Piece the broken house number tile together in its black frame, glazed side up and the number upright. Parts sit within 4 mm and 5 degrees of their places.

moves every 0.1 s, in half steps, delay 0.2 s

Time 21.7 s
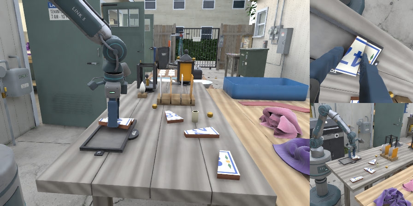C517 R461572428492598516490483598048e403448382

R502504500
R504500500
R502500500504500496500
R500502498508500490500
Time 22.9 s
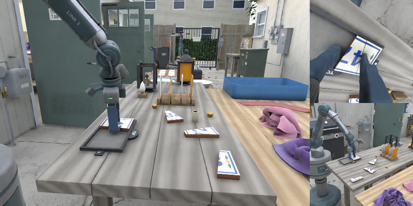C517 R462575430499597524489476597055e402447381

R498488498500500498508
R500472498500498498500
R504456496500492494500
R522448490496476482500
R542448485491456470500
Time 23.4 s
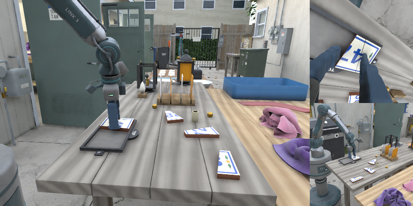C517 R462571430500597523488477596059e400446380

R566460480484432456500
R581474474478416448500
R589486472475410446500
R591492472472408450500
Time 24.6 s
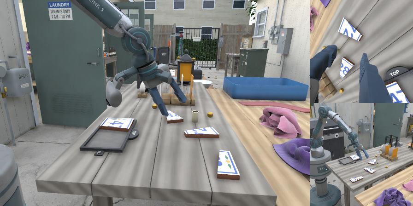C517 R509561416538591515416541464063e410450378

R574520468447408533500
R568526470452414540500
R552526475465434536500
R534524481476456527500
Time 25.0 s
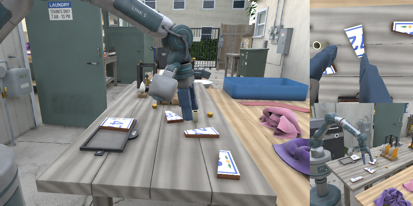C517 R528564409515599497468502405063e431465382

R514514489486476515500
R504506496
R498500498
hold
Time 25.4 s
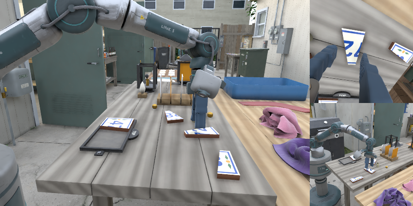C517 R535569406500599483499483401063e447485387

hold
R498498500500500500500
hold
R498496498
hold
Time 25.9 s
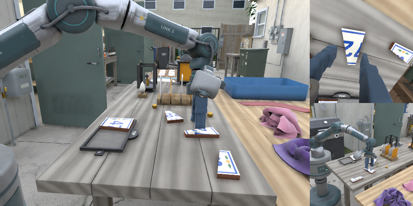C517 R535569406500599484498484401063e447485387

hold
hold
R498496496
hold
hold
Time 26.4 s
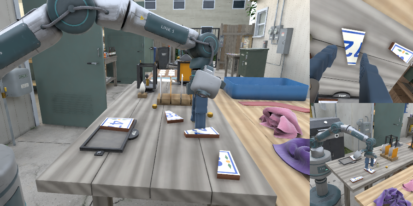C517 R535569406500599483498483401063e447485387

hold
R500504500
R504510502500502500500
R506522503
R504530502502502500500
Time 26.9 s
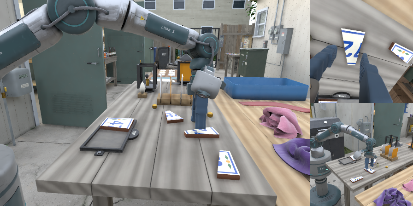C517 R536570406500599483498483401063e447485387

R500526500
R498514498
R498504498
R498502498
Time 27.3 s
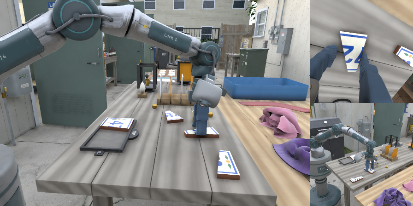C517 R537576406500599484497484401063e449489388

hold
hold
hold
R498496498500500500460
R498496498500500500460
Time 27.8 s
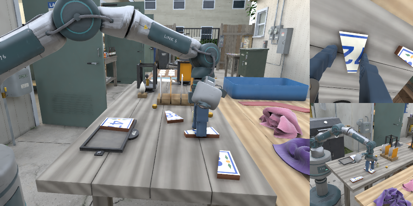C517 R537577406500599484497484401063e449489388

R498496498500500500460
R498498498500500500460
R498496498500500500490
R498496498500500500490
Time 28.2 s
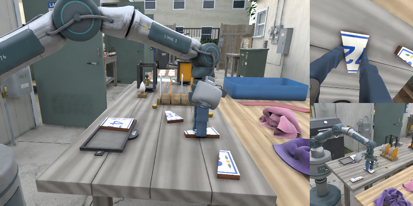C517 R537577406499599484497484401047e449489388

R498494498500500500490
R498490498
R498474498
R498454498
R494440501502506496500
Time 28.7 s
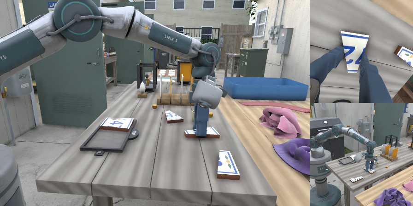C517 R537576406499599484497484401046e450489388

R486432501505514489500
R472438503514532480500
R458448506524556470500
R444466507535574462500
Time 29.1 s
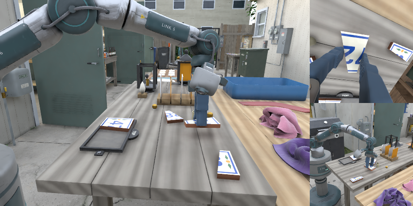C517 R536566407502599485492485401046e446483387

R435480508542584461500
R431490507547588468500
R431496506548588479500
R429496506546586489500
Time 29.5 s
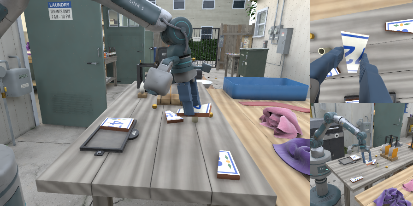C517 R525558408525597502444516419046e425460380

R427496505544586501500
R426496507541586510500
R427498506539586516500
R426496505539586517500
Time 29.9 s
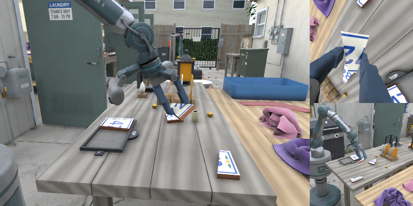C517 R511558410540591512412542479046e408449376

R423496505538586518500
R422498505536586523500
R424500503533586528500
R424504503527588533500
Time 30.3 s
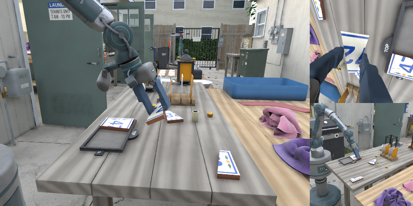C517 R495558411538592513417528548046e398444374

R422512503523590538500
R422522505522588539500
R425530505519586540500
R435534504515574533500
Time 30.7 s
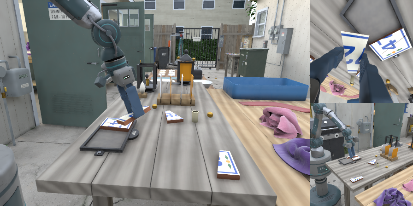C517 R479560412524596512462498593046e392443373

R452532503509554524500
R470524501504532513500
R487514499502514506500
R495504497
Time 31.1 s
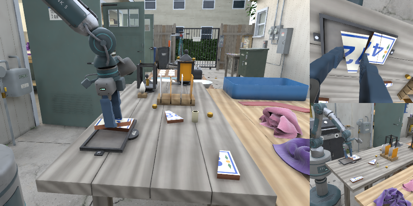C517 R465567413508599514517484597046e394443374

hold
hold
hold
R501506510501498497500
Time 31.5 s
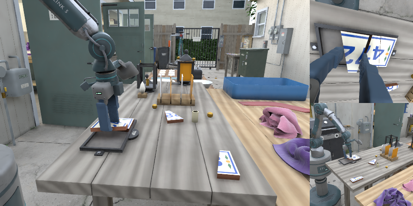C517 R464569413506599515524484596046e395443374

R502514520501496496500
R502516518501496496500
R499512511
R497508505
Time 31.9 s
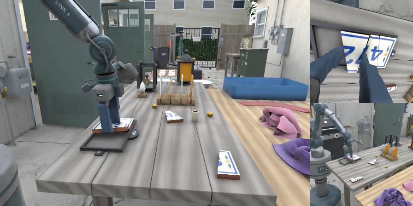C517 R464572416508599515522484596046e396444375

R497504503
R494502502
R492502502
R494502500503500503500
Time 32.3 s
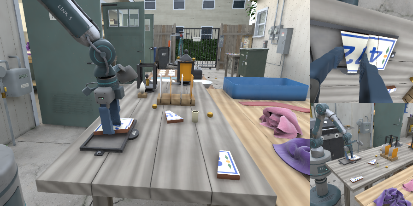C517 R464574418509598515521483596046e398445377

R497502497509500508500
R499502496511500509500
R499500496511500507510
R499500496507500502507
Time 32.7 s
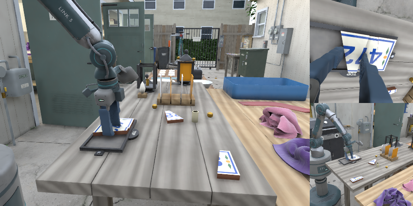C517 R464575418505598519522480595046e399445377

R499500498503500501500
R499500498
hold
R499500498
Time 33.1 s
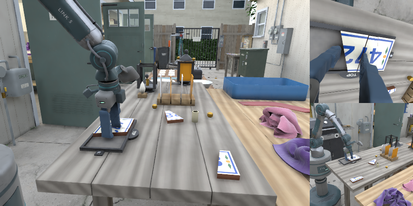C517 R464575418503597524522476595054e400445376

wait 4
R499494498
R499488498500500500512
R504470501499502498500
R515454508498508494500
R544446529497522486500
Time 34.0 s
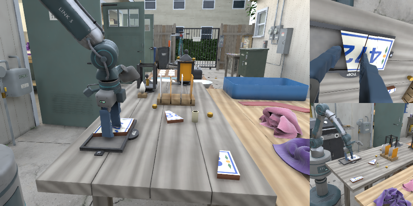C517 R464574418502597524522477595054e400445376

R578450550498536482500
R603462567502546484500
R614478573506550490500
R616494577508552494500
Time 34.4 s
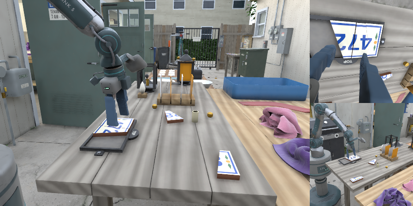C517 R474564424514597520535476591066e397445377

R613506578510552500500
R612518577507552507500
R609526572503550515500
R593530562498544518500
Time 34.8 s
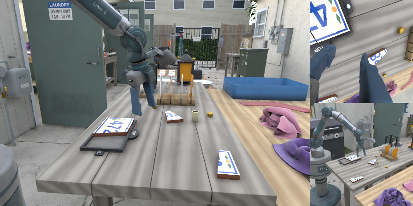C517 R498562440524596517565471570066e412453388

R570526546494534515500
R537516525494520508500
R512508507
R500500500500500500500
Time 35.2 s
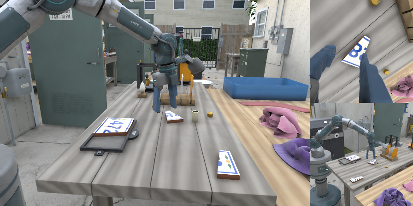C517 R518568454516598509587482546066e431473401

hold
hold
hold
hold
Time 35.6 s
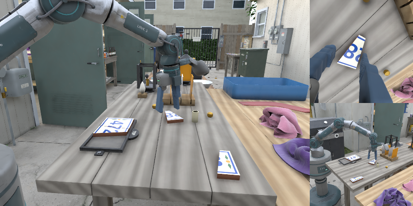C517 R520569455514599507589485543066e434477403

R499502497501502498500
R498510499
R500520500
R499528502500502500500
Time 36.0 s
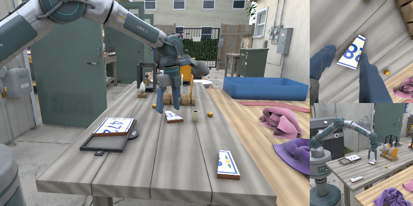C517 R520570455515599507589484543066e434477403

R500524500
R498512499
R499504497
hold
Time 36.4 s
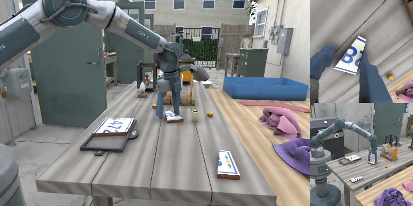C517 R521576456515599506589484542066e435479404

hold
hold
R496496499501500498460
R496496499501500498460
R496496499500500500460
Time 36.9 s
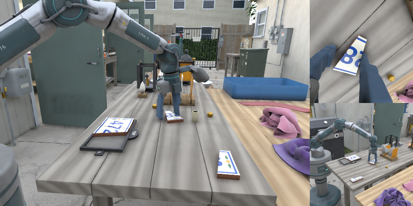C517 R521577456515599506589484542066e435480404

R499498497502500501460
R499498497502500501490
R499498497500500500490
R499496497500500500490
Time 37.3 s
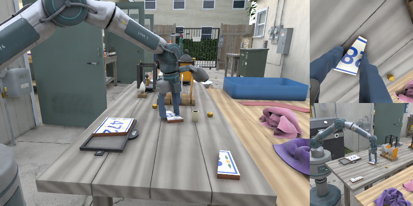C517 R521576456515599507589483542048e435479404

R498492499
R498484499
R496464499
R495446496501498498500
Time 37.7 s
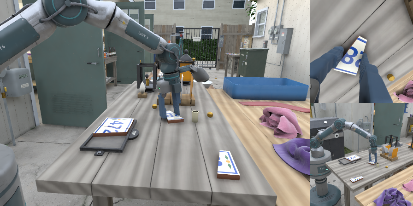C517 R521576456515599507589483542048e435479404

R486434486502492494500
R473432475505484487500
R449442454506472479500
R427456436505460474500
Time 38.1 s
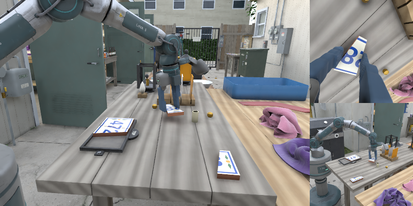C517 R520567455517598508588482544048e432474401

R410474420499452475500
R400490411491448479500
R397500409483446486500
R396502409478446493500
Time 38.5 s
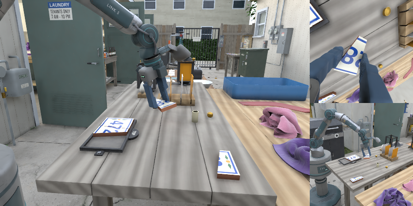C517 R506558442531593518568465565048e413454388

R394508408477446500500
R393518407477444506500
R392530408480444520500
R396536412484444532500
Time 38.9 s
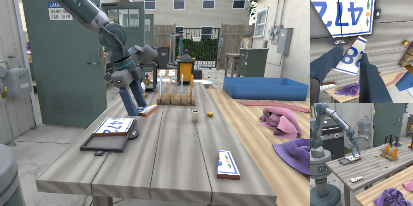C517 R484559423532593519533471590048e395444376

R414536430492454536500
R435532452497466533500
R462522475498480524500
R484512490
